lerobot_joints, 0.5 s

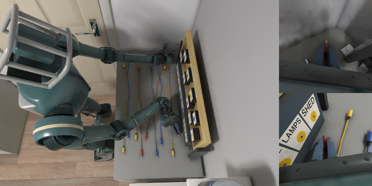R joints 38 -7 -30 47 -40 -90 -82, 582 -203 15, 31 -74 -60, -93 -38 -1, 11. L joints 38 12 -26 50 -24 -53 -112, 678 341 15, 64 49 -59, 61 -79 0, 11. Torso joints 425. Base. Camera 342 -460 1173, 5 43 -90, 98 -17 -3
{"right_j1.pos": 38.2, "right_j2.pos": -7.3, "right_j3.pos": -30.1, "right_j4.pos": 46.9, "right_j5.pos": -39.9, "right_j6.pos": -90.0, "right_j7.pos": -82.0, "right_grip.pos": 10, "left_j1.pos": 38.4, "left_j2.pos": 12.1, "left_j3.pos": -25.5, "left_j4.pos": 49.6, "left_j5.pos": -24.3, "left_j6.pos": -52.7, "left_j7.pos": -111.8, "left_grip.pos": 10, "t1.pos": 425.1, "forward.pos": 0.0, "left.pos": 0.0, "turn_left.pos": 0.0}

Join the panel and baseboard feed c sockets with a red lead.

{"right_j1.pos": 32.6, "right_j2.pos": -4.3, "right_j3.pos": -32.3, "right_j4.pos": 62.4, "right_j5.pos": -39.0, "right_j6.pos": -92.4, "right_j7.pos": -90.5, "right_grip.pos": 0, "left_j1.pos": 31.9, "left_j2.pos": 15.7, "left_j3.pos": -24.6, "left_j4.pos": 67.4, "left_j5.pos": -18.8, "left_j6.pos": -59.5, "left_j7.pos": -119.9, "left_grip.pos": 1, "t1.pos": 425.2, "forward.pos": 0.1, "left.pos": 0.0, "turn_left.pos": 0.0}
